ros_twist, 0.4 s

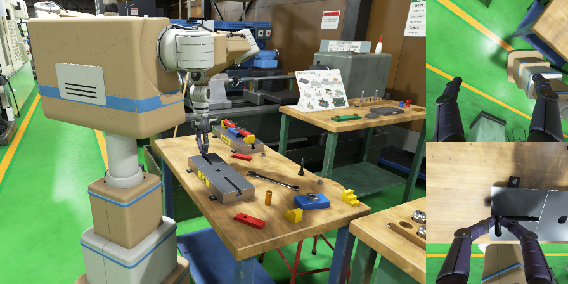R 311 -126 63, -2 -5 -100, -57 -82 6, 4, tips 0 -10 146, 0 11 146. L 325 400 240, 0 0 -100, 0 -100 0, 126, tips 0 75 146, 0 -74 147. Base. Camera -642 -706 520, 82 46 -35, 49 -87 1

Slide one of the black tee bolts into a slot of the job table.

right_twist: {linear: {x: -0.059, y: -0.081, z: 0.000}, angular: {x: 0.01, y: -0.01, z: 0.00}}
right_gripper: {position: 0.000}
right_thumb: {thumb_x: 0.000, thumb_y: 0.000, thumb_z: 0.000}
right_index: {index_x: 0.000, index_y: 0.000, index_z: 0.000}
left_twist: {linear: {x: 0.000, y: -0.001, z: 0.000}, angular: {x: 0.00, y: 0.00, z: 0.00}}
left_gripper: {position: 0.126}
left_thumb: {thumb_x: 0.000, thumb_y: 0.000, thumb_z: 0.000}
left_index: {index_x: 0.000, index_y: 0.000, index_z: 0.000}
cmd_vel: {linear: {x: 0.000, y: 0.000}, angular: {z: 0.000}}
